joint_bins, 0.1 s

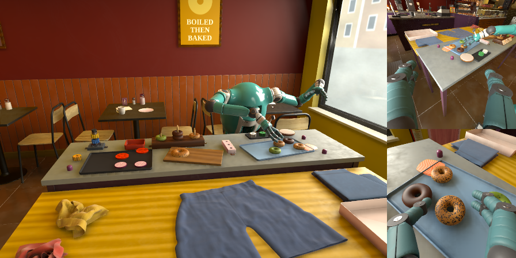R joints 105 60 -73 98 -121 37 -60, 682 -29 916, 63 53 -56, 70 -71 11, 77, tips 0 -47 146, 12 47 147, -12 46 147. L joints -11 60 82 118 -51 75 -120, 341 435 1089, 72 -61 -32, -64 -77 1, 126, tips 0 75 145, 12 -74 147, -12 -74 147. Torso joints 370. Base. Camera 2092 -844 1514, -93 17 -33, 18 98 0

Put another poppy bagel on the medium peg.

126 127 128 128 125 127 129 154 128 128 128 128 128 128 128 128 128 128 128 128 128 128 128 128 255 128 128 128 128 128 128 128 128 128 128 128 128 128
